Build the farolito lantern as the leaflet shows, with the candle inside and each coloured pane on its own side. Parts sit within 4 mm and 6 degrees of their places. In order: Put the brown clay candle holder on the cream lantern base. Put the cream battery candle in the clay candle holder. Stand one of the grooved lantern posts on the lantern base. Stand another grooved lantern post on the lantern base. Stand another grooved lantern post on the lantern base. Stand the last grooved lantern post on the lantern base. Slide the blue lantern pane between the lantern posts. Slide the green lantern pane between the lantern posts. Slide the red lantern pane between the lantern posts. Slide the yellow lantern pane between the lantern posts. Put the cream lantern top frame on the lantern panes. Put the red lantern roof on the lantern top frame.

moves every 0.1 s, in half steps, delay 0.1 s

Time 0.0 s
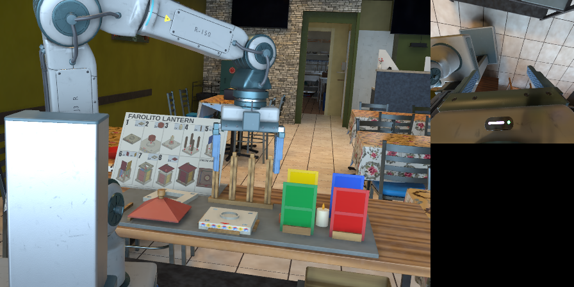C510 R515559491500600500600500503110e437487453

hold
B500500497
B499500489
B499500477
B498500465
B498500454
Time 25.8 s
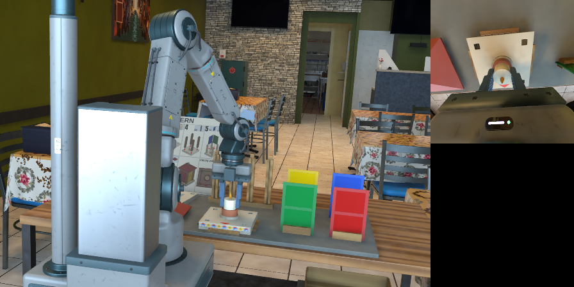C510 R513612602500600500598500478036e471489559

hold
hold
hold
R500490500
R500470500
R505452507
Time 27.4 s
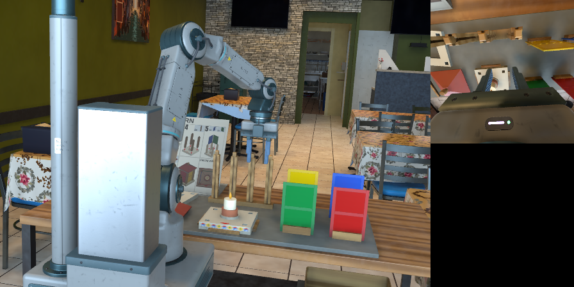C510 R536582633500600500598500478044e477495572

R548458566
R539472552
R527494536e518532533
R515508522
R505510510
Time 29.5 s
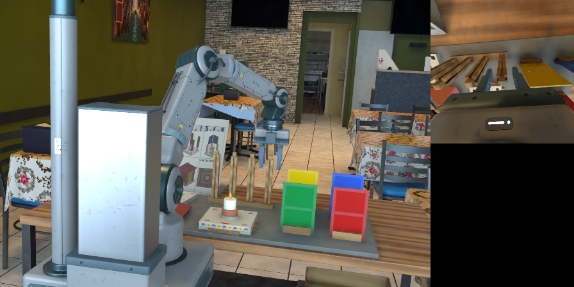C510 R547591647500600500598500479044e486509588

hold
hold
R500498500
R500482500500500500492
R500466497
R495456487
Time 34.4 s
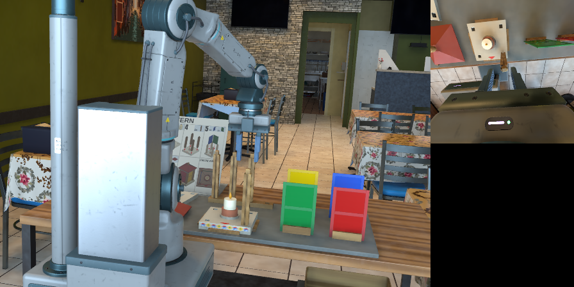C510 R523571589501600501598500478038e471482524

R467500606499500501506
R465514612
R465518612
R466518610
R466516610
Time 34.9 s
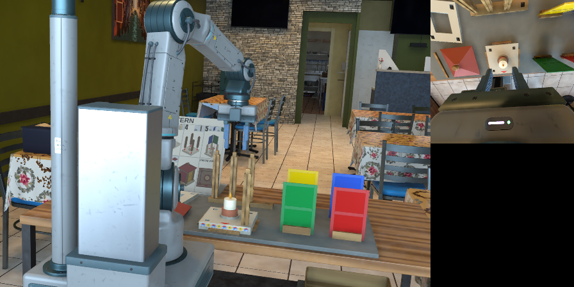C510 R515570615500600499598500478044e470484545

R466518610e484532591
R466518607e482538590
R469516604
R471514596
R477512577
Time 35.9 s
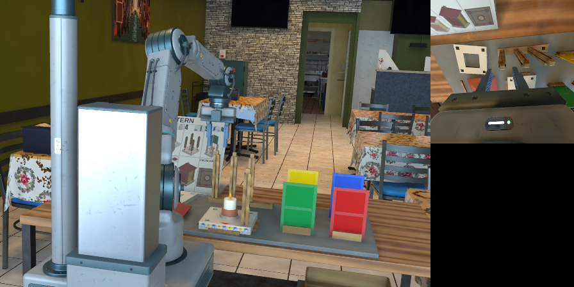C510 R503577656500600500598500478044e466499579

hold
hold
R501522501500496500500
R503544503
R503558503500496500500
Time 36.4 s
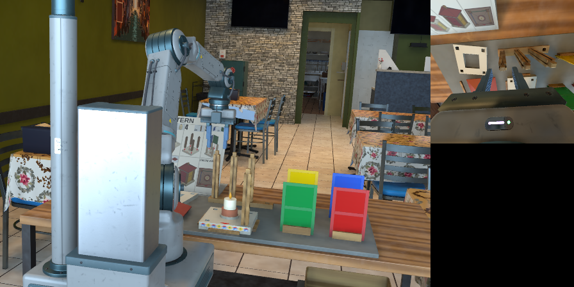C510 R503579657500600500598500480044e466499579

R500554500
R500544497
R500532500
R500516500
R500506500
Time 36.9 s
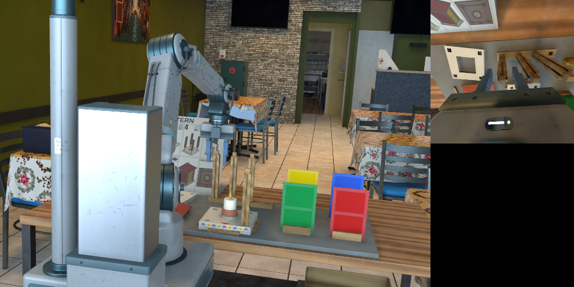C510 R503591657500600500598500481044e466502582

hold
R500500500500500500469
hold
hold
hold
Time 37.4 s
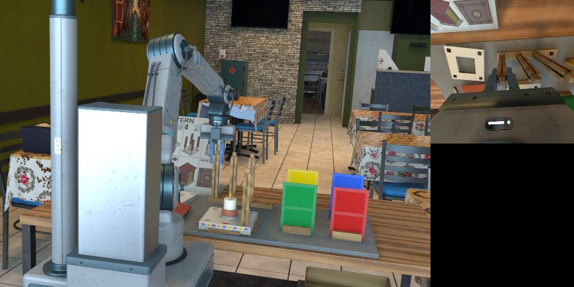C510 R503591657500600500598500481020e466502583

R500496500
R500480500500500500492
R501464499
R500458489
R498460473
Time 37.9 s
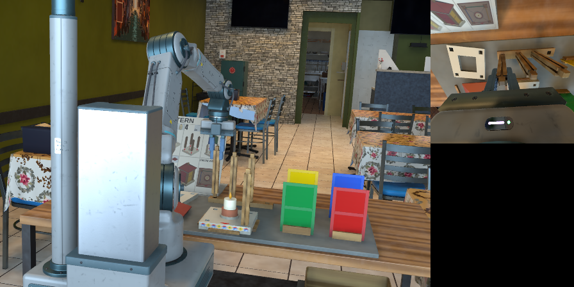C510 R503586656500600500598500481020e466501582

R495472444500502500500
R494486415
R492492397
R493492393
R492492391
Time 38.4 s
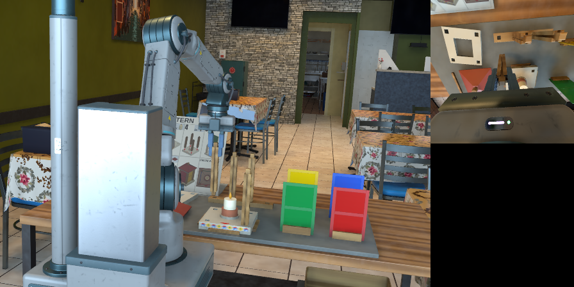C510 R501581638500600501598500480020e465492566

R490494393
R492494391499502501500
R492494391
R493492393
R492494397
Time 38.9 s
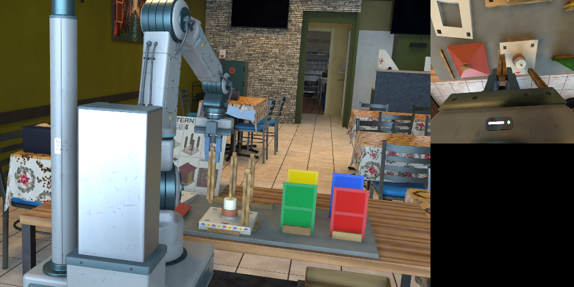C510 R499580610500600501598500479020e468483539

R492498411499502499500
R495504429
R497516456e513502460
R498528479
R500524494
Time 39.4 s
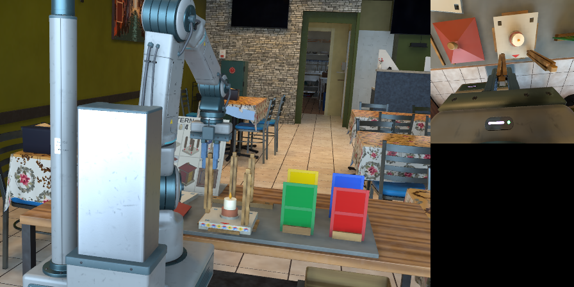C510 R497582591500600500598500478020e472482517

R500514500
hold
hold
R500500500
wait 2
R501502501
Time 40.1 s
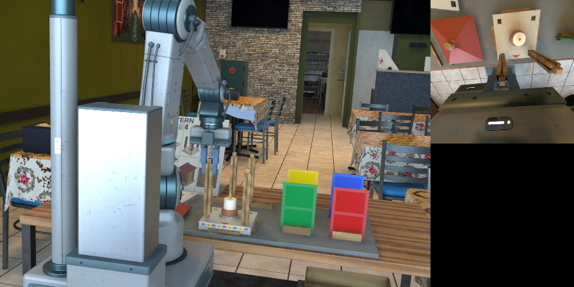C510 R497585591500600500598500478020e472482519

R503506503499500501500
R502510504
R500510503
R500510500
R501512499
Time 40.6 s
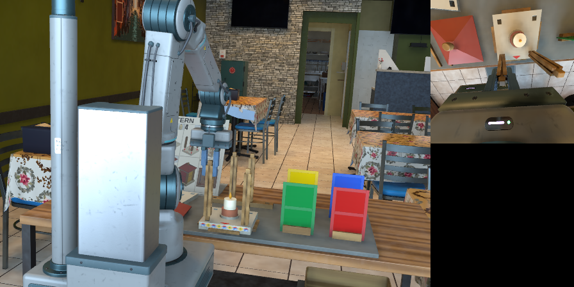C510 R497586592500600499598500478020e472482521

R500512500
R500512500
R500512500
R500512500
hold
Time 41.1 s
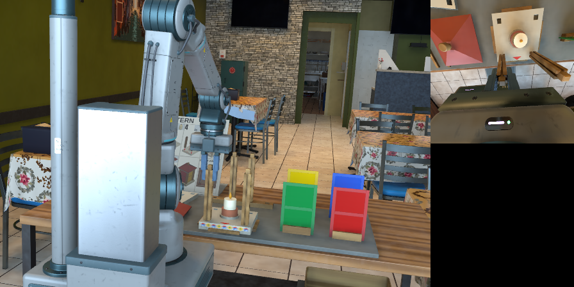C510 R497590591500600499598500478020e471482523

R500504500
hold
hold
R500502500500500500518
R500498500
R500480500
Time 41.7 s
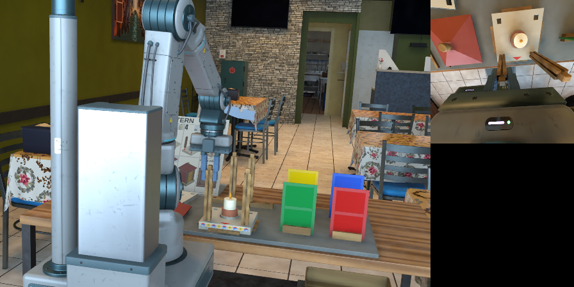C510 R497590591500600499598500478036e471482524

R500458500
R505438507
R512428519
R524438544
R538456565500500500506
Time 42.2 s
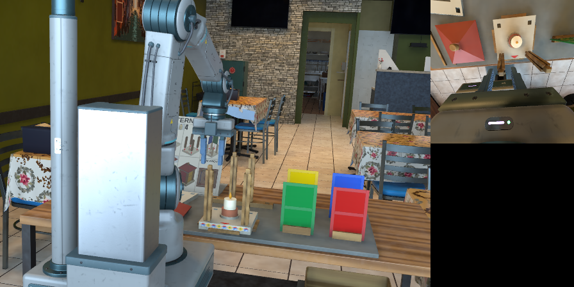C510 R499576594500600500598500478038e472482518

R548480583
R554494591
R554502594
R554504594
R554502591
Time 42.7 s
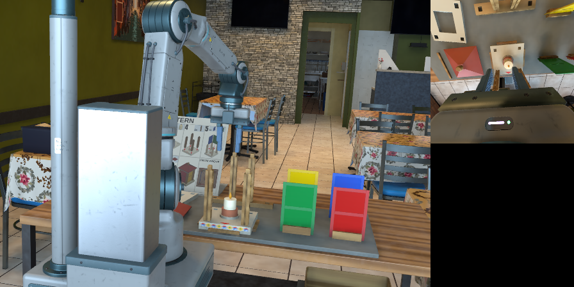C510 R512572616499600499598500478044e469484543

R556502593
R554502594
R553504593e519550597
R550502584e522550586
R542504572e525548570
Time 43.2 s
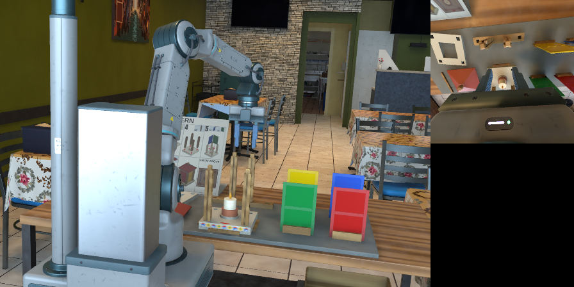C510 R526573640499600499598500478044e472494571

R532512551
R520522532
R509518514
R503510506
hold
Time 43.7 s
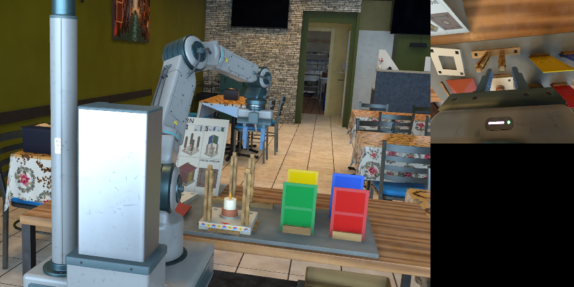C510 R532576650500600499598500478044e477503583

hold
hold
R500522500501496499500
R501544501501492499500
R500558503
R501556501
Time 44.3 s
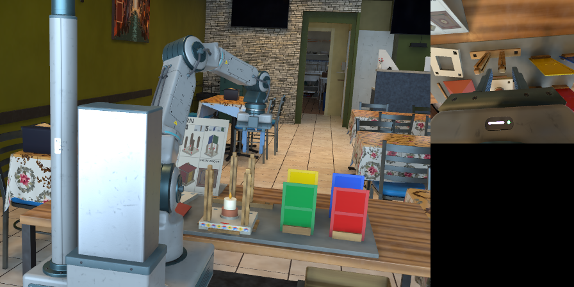C510 R532581650500600500598500481044e477504584

R500546500
R500532500
R499516499
R500506500
hold
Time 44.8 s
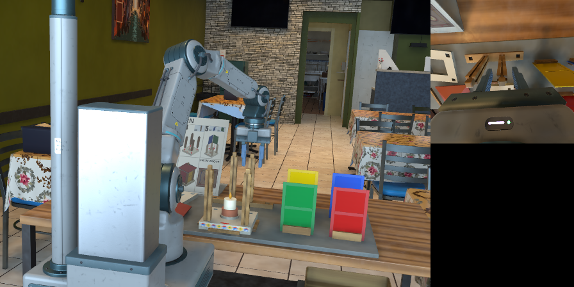C510 R532591650500600500598500482044e478506586

R500500500500500500469
hold
hold
hold
R501496499
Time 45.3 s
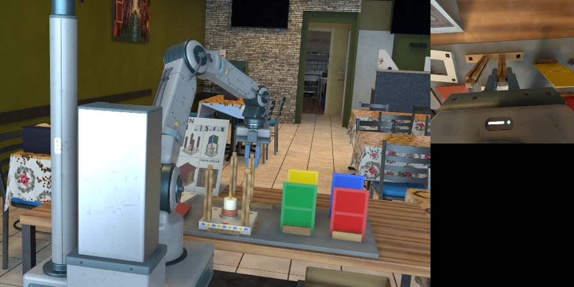C510 R532591651500600500598500482020e478506586

R501482499500500500492
R501468499
R500458492
R498458479
R497470453
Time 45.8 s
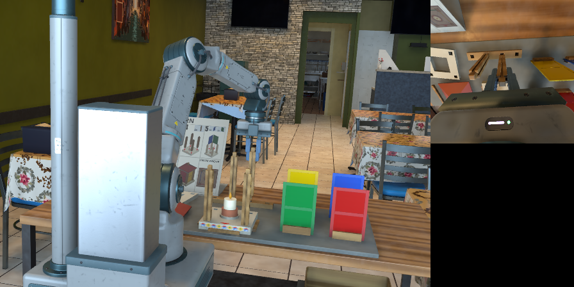C510 R532585649500600500598500482020e477504584

R496482428499502501500
R495488408
R496488401500502500500e482456429
R496490401500502500500
R494492407
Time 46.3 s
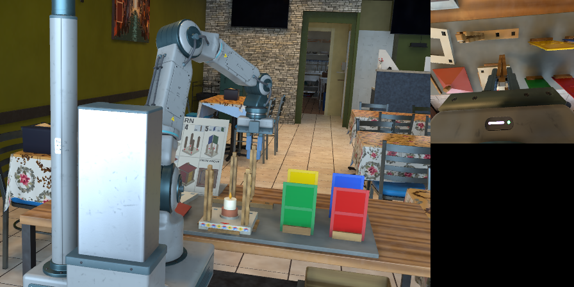C510 R531580629500600501598500480020e474494570

R496496420497502500500
R496504439
R497518465500502500500
R499528483
R501524493
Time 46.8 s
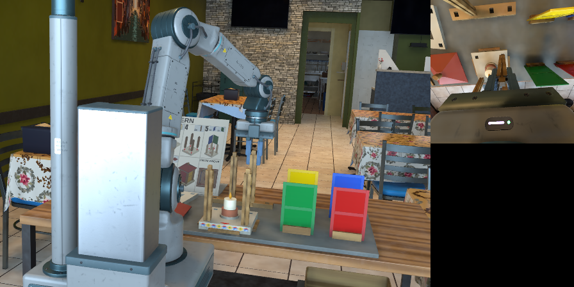C510 R530582613500600500598500479020e473488556

R501512499
R501504501
hold
hold
hold
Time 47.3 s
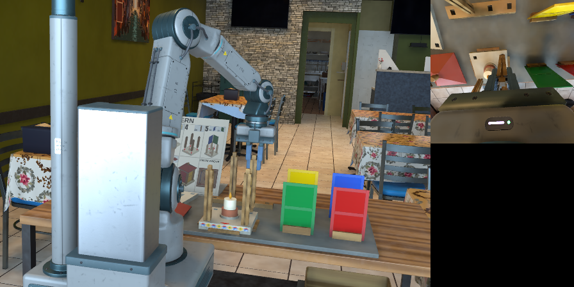C510 R530585612500600500598500479020e473488557

hold
R499504501
R500508503497500500500
R500510503
R501512501
R500512500
R500512500
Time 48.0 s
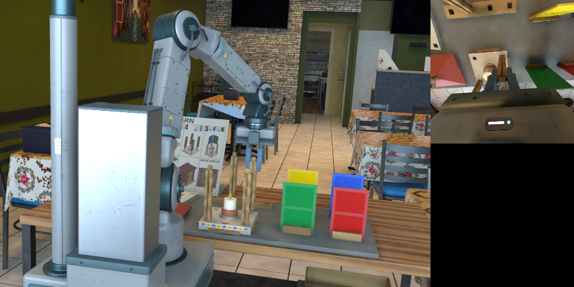C510 R530587613500600499598500479020e473489559

R500512500
R499512499
R499512499
R500508500
hold
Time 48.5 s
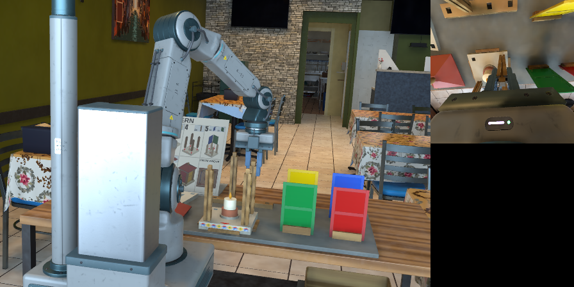C510 R530590613500600499598500479020e473489560

R500506500500500500500
hold
R501506499500500500518
R500504500
R500500500
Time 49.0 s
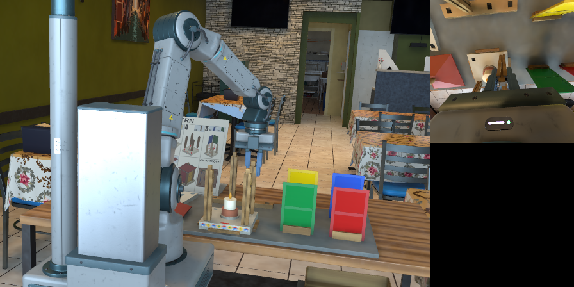C510 R530590613500600500598500479027e474489560

R500482500
R500464500
R500444503
R499424504
R494420519
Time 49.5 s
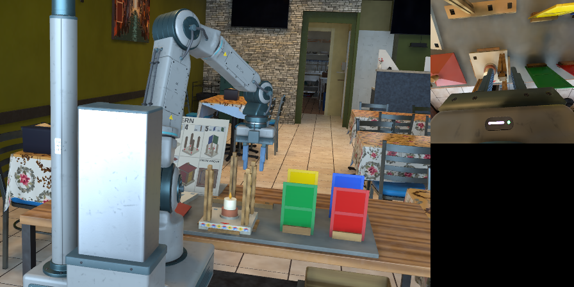C510 R530584613500600499598500479038e473488557

R487430537500500500506
R480458563500500500500
R473488584
R470512597e489530574
R468524602
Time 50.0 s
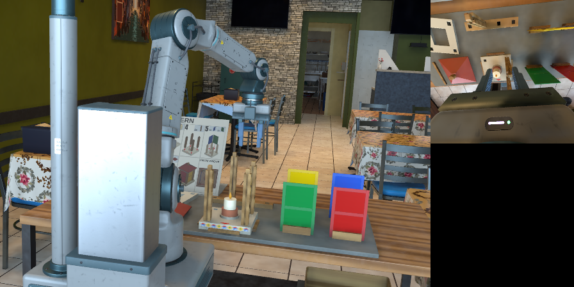C510 R526569625500600500598500479044e472489560

R468526596
R472526589
R476520573
R484516556
R490508534
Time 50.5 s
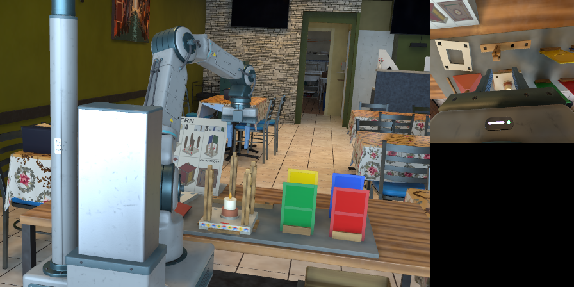C510 R519575649500600499598500479044e470499578

R495504517
R497502506
R500500503
hold
hold
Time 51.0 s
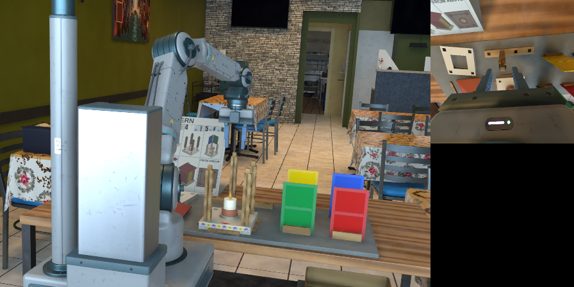C510 R517577654500600499598500479044e470501581

hold
R501522499501498501500
R501544499501496501500
R501556499500496500500
R500554500
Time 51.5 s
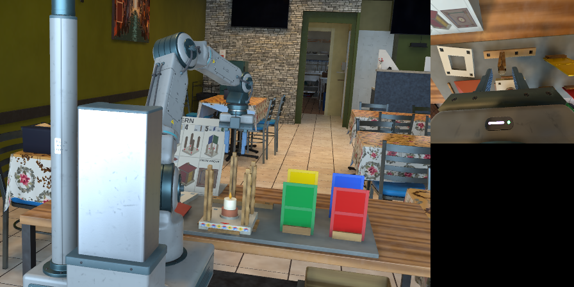C510 R518583654499600500598501480044e471502582

R500544500
R500532500
R500516500
R500506500
hold
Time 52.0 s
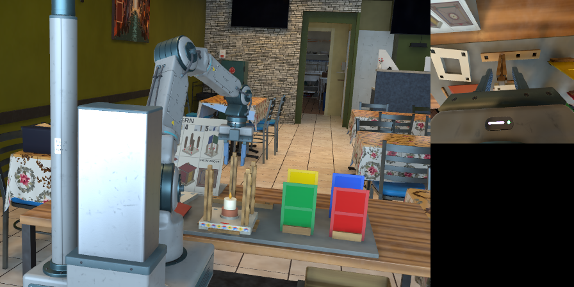C510 R518591653500600500598500481044e471504585

R500500500500500500469
hold
hold
hold
R500496500
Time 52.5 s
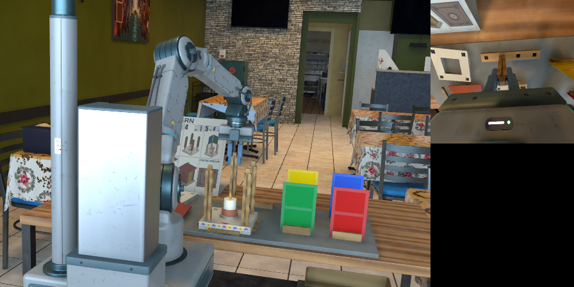C510 R518591654500600500598500481020e471504585

R500484500500500500492
R500468497
R497458492
R492458479
R483470457e480468457
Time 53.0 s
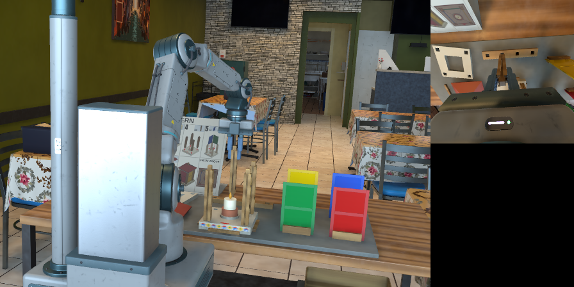C510 R517585653500600500598500481020e471502583

R473482432500502500500e475458439
R464488415
R463488408500502500500
R463488408
R466490414
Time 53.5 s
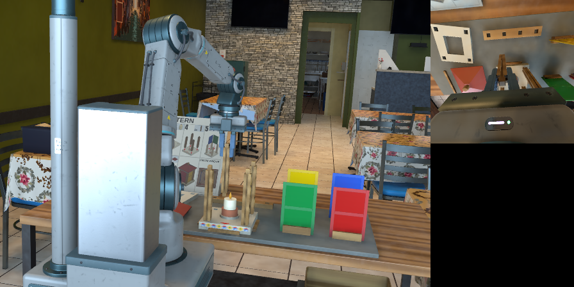C510 R509580633500600501598500480020e466491566

R470496426
R477504443497502500500
R486518465
R492528485
R498524496
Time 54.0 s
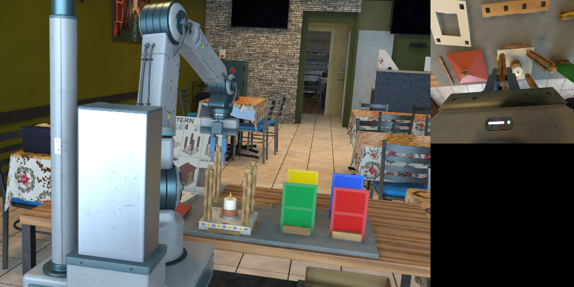C510 R503582618500600500598500479020e466485548

R500512500
R500504500
hold
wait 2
R501502501
R501506501
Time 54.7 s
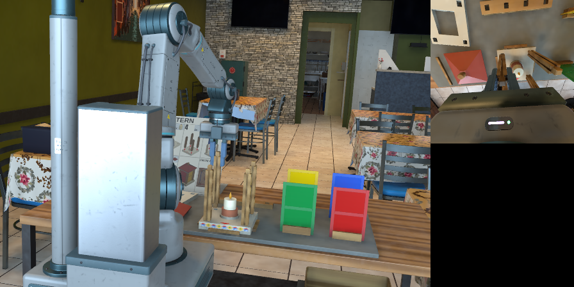C510 R503584618500600500598500479020e466485549

R501510501
R501512501
R500512500
R500512500
R500512500
